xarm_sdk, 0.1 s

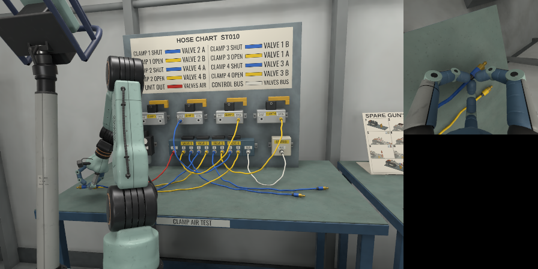R 296 337 52, -7 50 -87, 79 55 26, 9, tips 0 -10 132, 15 9 130, -8 6 133. Base. Camera -699 -310 463, 97 16 -19, 15 -99 -4
arm.set_servo_cartesian([296.0, 337.0, 51.7, 163.5, -25.4, 132.3])
arm.set_gripper_position(54)
arm.move_thumb(0.0, -9.8, 132.3)
arm.move_index(15.0, 8.9, 130.3)
arm.move_middle(-8.3, 6.4, 132.7)
base.move(0.0, 0.0, 0.0)

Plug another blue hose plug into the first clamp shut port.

arm.set_servo_cartesian([296.0, 337.0, 51.7, 163.6, -25.5, 132.2])
arm.set_gripper_position(0)
arm.move_thumb(0.0, -6.6, 130.4)
arm.move_index(14.3, 8.6, 130.0)
arm.move_middle(-3.6, 2.7, 128.8)
base.move(-0.1, 0.0, 0.0)
